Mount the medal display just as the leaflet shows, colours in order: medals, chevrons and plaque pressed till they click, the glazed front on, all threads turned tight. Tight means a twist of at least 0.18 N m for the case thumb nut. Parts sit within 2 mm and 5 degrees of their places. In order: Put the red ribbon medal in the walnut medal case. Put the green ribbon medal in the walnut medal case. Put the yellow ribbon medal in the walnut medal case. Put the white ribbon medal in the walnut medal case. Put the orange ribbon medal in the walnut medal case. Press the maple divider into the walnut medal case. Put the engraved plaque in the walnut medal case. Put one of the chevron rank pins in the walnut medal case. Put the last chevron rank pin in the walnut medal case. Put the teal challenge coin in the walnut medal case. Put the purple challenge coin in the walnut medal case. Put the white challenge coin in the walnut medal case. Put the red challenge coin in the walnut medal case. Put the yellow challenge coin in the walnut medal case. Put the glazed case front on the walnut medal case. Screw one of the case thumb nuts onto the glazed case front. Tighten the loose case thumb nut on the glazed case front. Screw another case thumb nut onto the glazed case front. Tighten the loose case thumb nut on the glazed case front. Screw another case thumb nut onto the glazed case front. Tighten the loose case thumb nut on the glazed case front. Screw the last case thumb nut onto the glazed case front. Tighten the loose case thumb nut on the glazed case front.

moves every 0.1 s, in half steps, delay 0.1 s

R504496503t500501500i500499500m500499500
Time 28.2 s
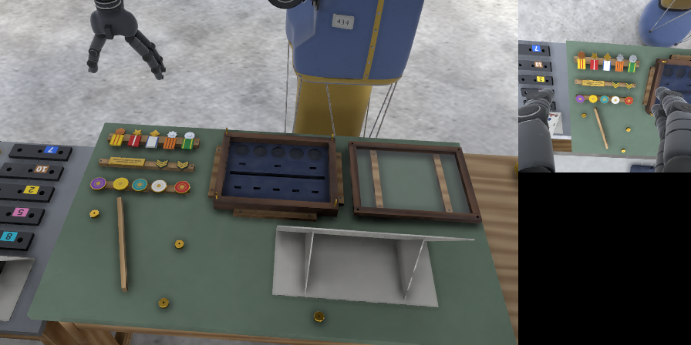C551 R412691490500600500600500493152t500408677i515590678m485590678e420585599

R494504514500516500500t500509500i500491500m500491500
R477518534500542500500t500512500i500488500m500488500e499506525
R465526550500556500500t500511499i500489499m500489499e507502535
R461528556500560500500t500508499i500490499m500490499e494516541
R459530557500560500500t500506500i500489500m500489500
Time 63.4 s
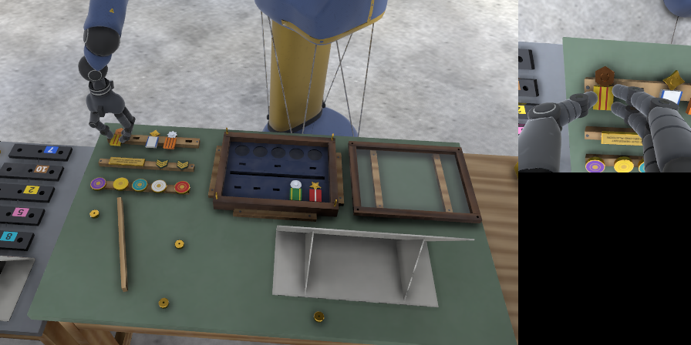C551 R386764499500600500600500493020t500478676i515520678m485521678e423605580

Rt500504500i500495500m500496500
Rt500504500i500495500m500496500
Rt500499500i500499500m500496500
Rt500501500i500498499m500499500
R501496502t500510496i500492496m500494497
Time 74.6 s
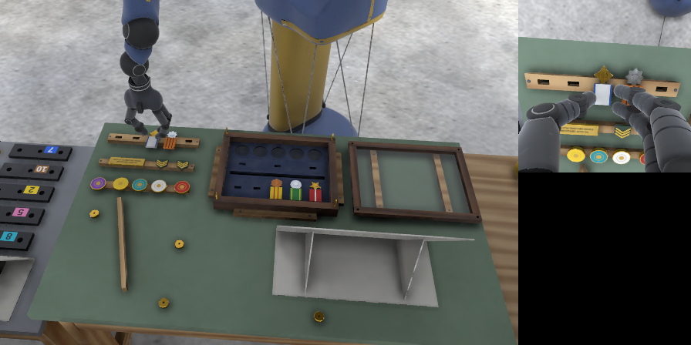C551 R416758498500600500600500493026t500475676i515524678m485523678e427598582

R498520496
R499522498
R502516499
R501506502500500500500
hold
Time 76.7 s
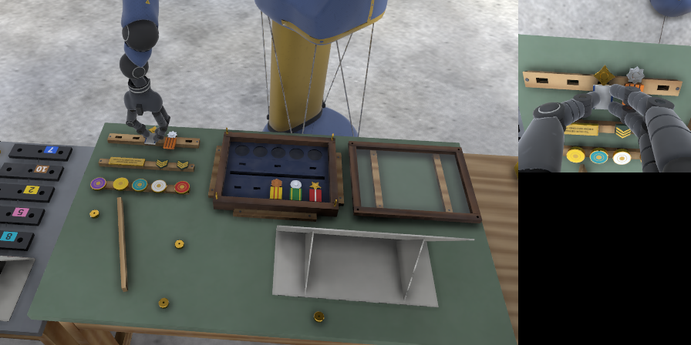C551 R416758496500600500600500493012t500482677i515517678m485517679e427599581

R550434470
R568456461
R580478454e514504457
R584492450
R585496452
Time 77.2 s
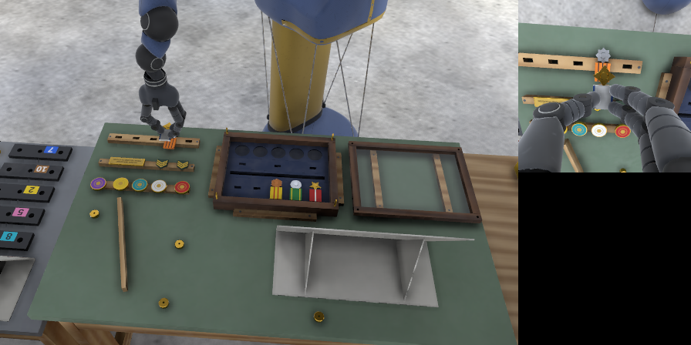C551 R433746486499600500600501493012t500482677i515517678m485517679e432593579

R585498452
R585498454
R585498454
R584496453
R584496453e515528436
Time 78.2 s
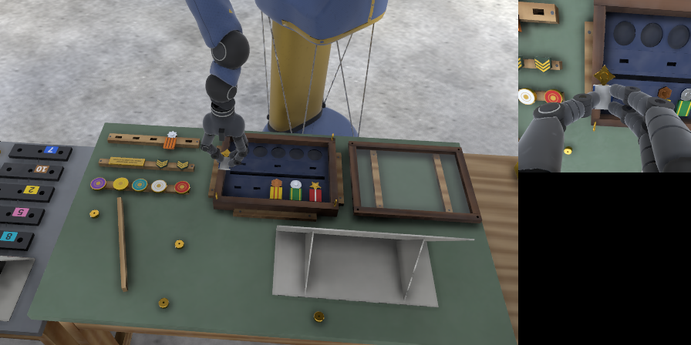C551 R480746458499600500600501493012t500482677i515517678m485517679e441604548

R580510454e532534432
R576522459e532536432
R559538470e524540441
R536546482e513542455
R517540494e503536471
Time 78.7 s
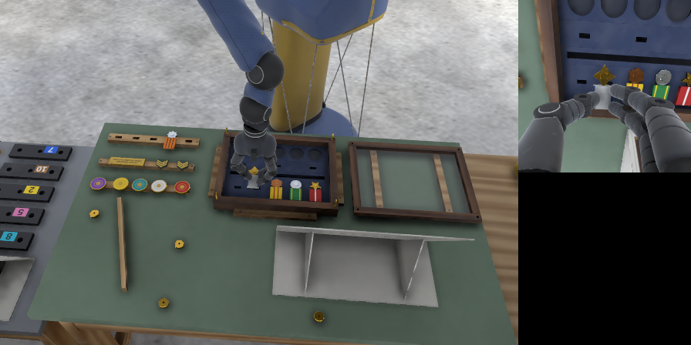C551 R499753447499600501600501493012t500482677i515517678m485517679e450611531

R507526501
R502510504
hold
hold
hold
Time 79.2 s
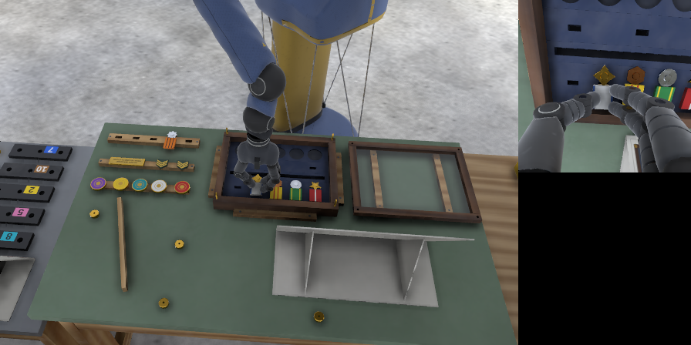C551 R501758446500600500600500493012t500482677i515517678m485517679e450616527

hold
hold
R498496505
hold
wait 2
R503502501
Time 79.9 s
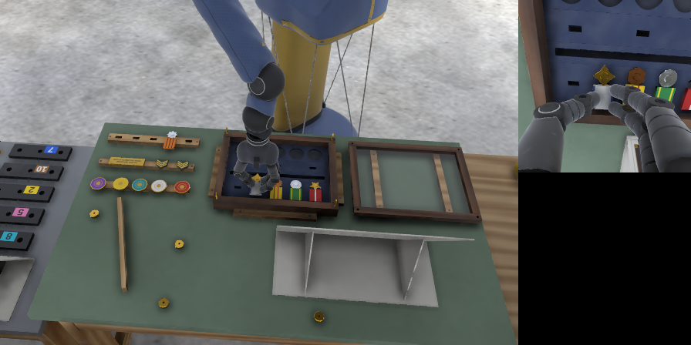C551 R500758446500600500600500493012t500482677i515517678m485517679e450616527

R503510501
R501510502
R500506504
R500508504
R502510504
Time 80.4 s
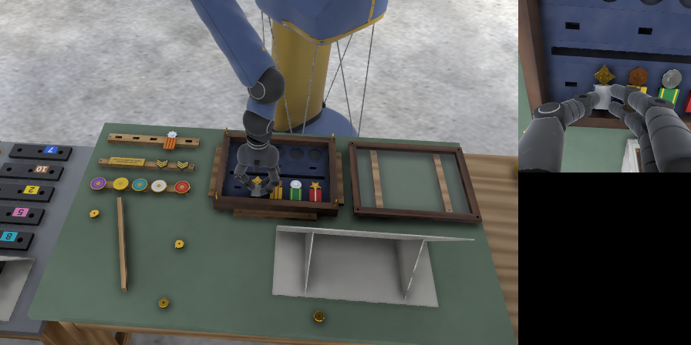C551 R500761446500600500600500493012t500482677i515517678m485517679e450618526

hold
hold
R499500503
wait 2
R499506503
R499512503
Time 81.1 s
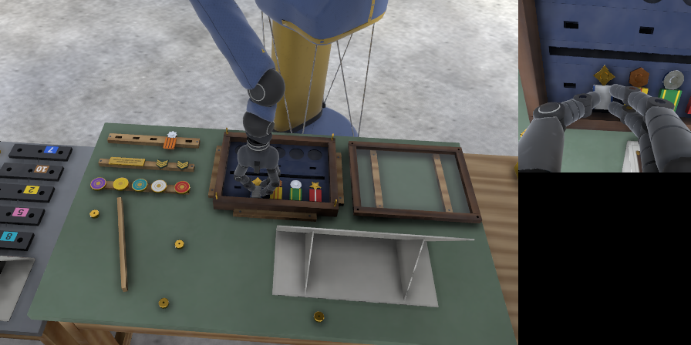C551 R501763446500600500600500494012t500482677i515517678m485517679e450619526

R499518503
R500520504
R499520503
R499520503
hold
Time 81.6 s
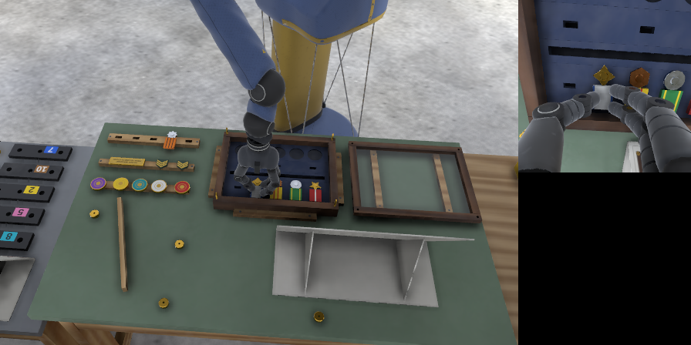C551 R501763446499600500600501494012t500482677i515516678m485516678e450619525

hold
R499506503
R499494503
R499492503
hold
hold
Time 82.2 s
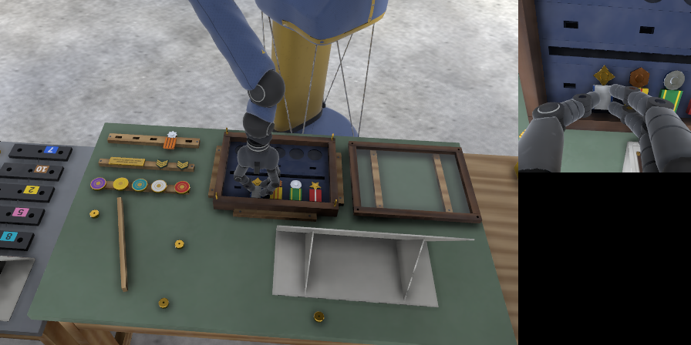C551 R500763446500600500600500494012t500482677i515517678m485517678e450619525

R502498504t500522490i500484493m500483493
R502500504t500511495i500493496m500492496
Rt500498499i500503499m500503499
R499496503t500494500i500506500m500506500
R501490502t500493501i500507501m500507501
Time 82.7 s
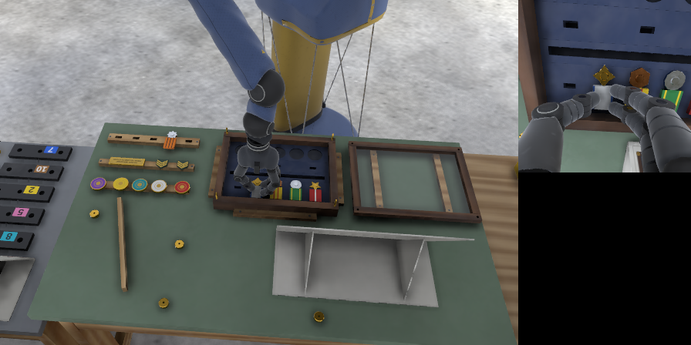C551 R500763446499600500600501494014t500481676i515517677m485517677e450619525

R502486504t500495501i500505501m500505501
R500478504i500502500m500502500
R496466506
R489450510e498476519
R480440517e499462530
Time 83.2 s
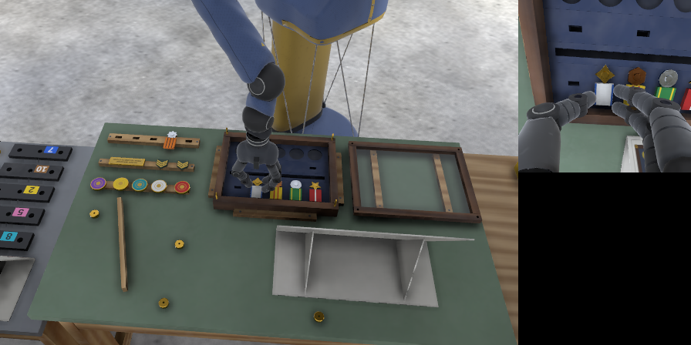C551 R500757447500600500600500493025t500475677i515523678m485523678e449617528

R462440531e495452543
R442450545e481456555
R424468554e468472561
R418486560502498499500e464482561
R415496562e467484559
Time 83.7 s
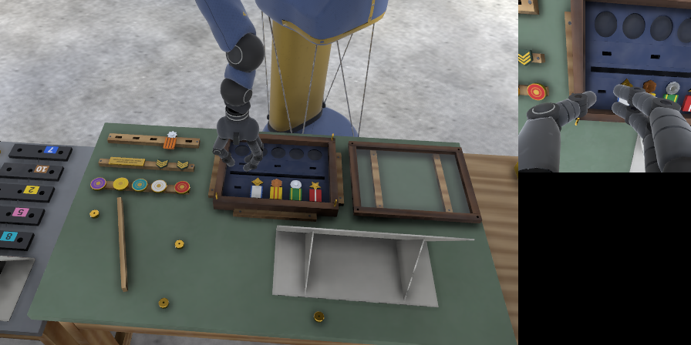C551 R485746457500600499600500494025t500475677i515523678m485523678e444604543

R416496563e474482558
R416496563e478480558
R416496563
R416496563
R416496563
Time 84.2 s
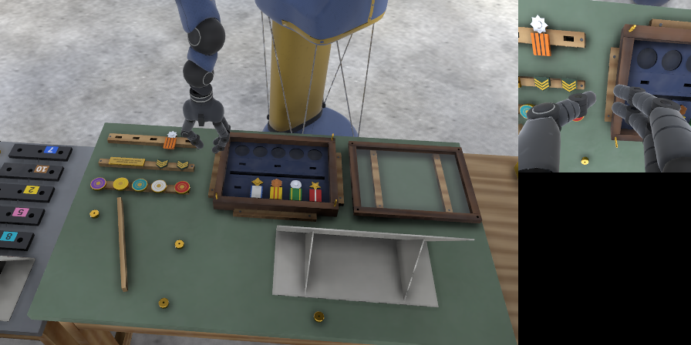C551 R461746474501600500600499494025t500475677i515523678m485523678e437598562

R416496563
R416498563
R417508563e491490540
R420518559e490498530
R438534545e484514513
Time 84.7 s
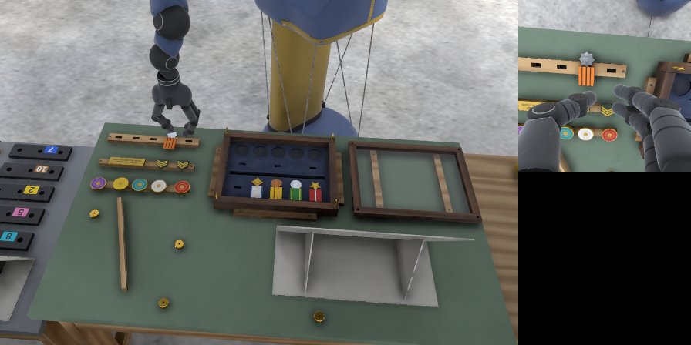C551 R437748492501600500600499494025t500475677i515523678m485523678e433592579

R459546530e481526494
R481544516e484528481
R495530507
R502514504
hold
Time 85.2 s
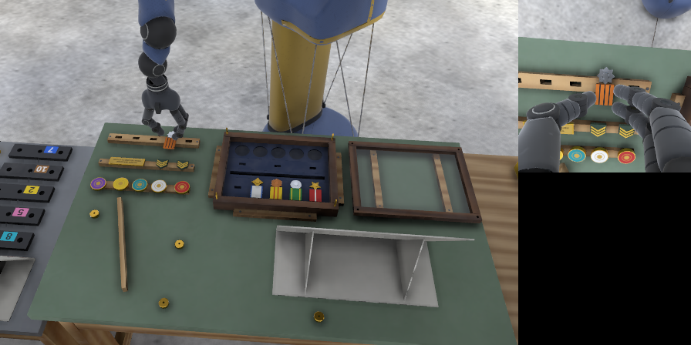C551 R429758497501600501600499494025t500475677i515523678m485523678e429596580

hold
R501498502
hold
hold
hold
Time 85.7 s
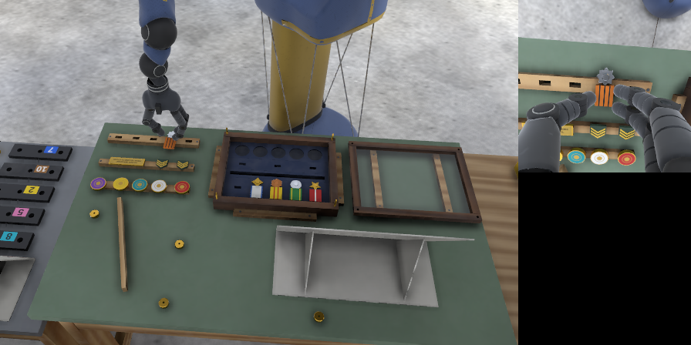C551 R429759497500600500600500494025t500475677i515523678m485523678e429597579

R502496499
hold
hold
R504510498
R504520495498502501500
R503522496
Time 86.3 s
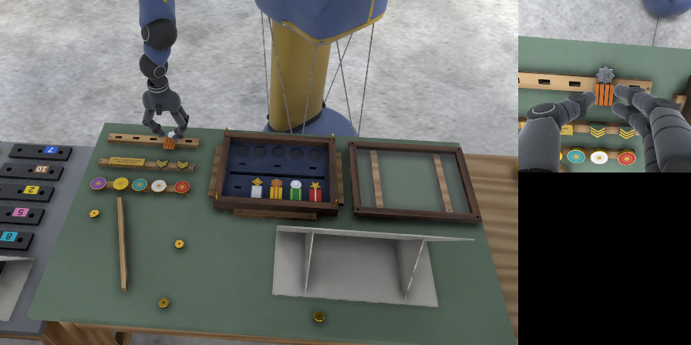C551 R430759496500600500600500494025t500475677i515523678m485523678e429597578

R503516501
R502506504
hold
R501496502
hold
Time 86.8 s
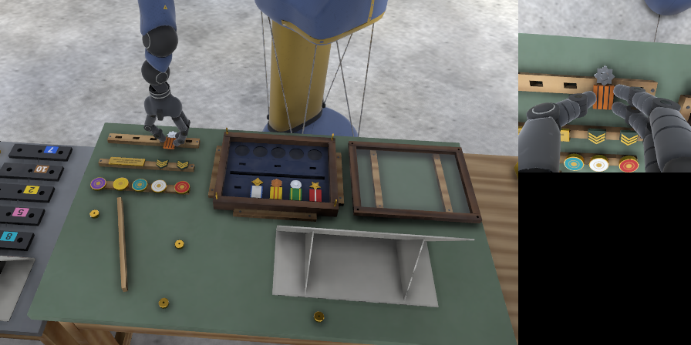C551 R430764496500600500600500493025t500475677i515523678m485523678e428600577

Rt500505500i500496500m500496500
R501498502t500506500i500495500m500495500
R501500502t500506500i500495500m500495500
Rt500506500i500495500m500495500
Rt500506500i500495500m500495500
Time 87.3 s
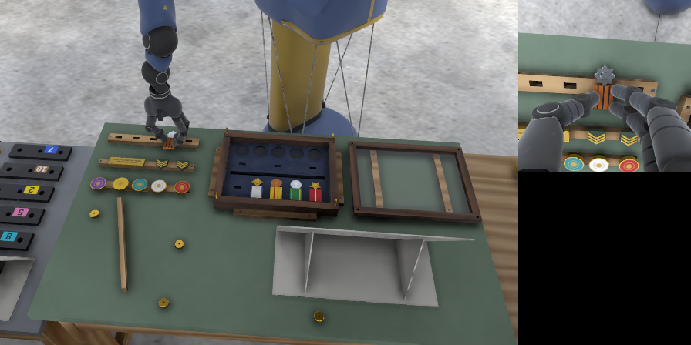C551 R430764496500600500600500493015t500481677i515518678m485518678e428600577

Rt500506500i500495500m500495500
Rt500505497i500496498m500496498
Rt500514493i500489495m500489495
Rt500523488i500483492m500483492
Rt500525488i500481492m500481492
R501490502
R503478501
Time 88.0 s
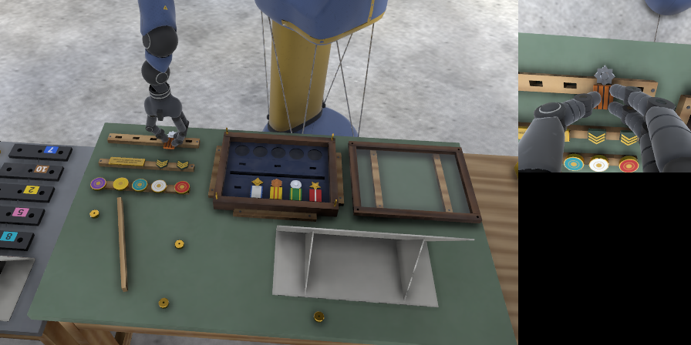C551 R430764496500600500600500493012t500483677i515517678m485517678e428600577

R506458499
R511442495
R529430478
R551430458
R571454441
